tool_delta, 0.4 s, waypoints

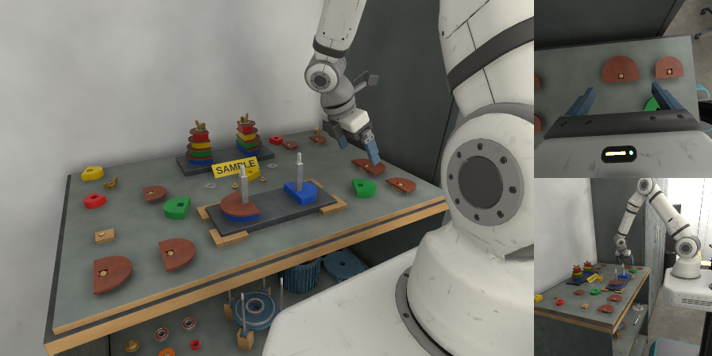R 215 298 710, 45 87 21, 44 -1 -90, 102. Base. Camera 372, -1 46 89, 100 1 0

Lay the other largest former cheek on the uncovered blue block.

R517495535500501500500 B500500500
